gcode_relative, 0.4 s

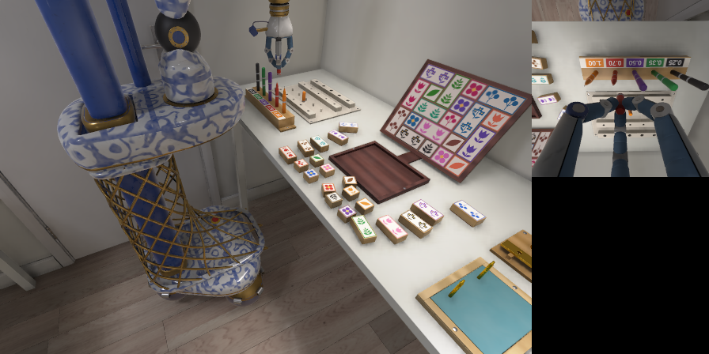R 382 62 990, 2 1 -100, 49 87 2, 7, tips 0 -12 145, 10 6 145, -10 5 145. Base. Camera -57 -796 1312, 31 69 -65, 91 -42 -2

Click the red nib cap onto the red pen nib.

G91 G1 X-10.0 Y-11.0 Z2.6 A-0.3 B0.2 C0.0 S10.6
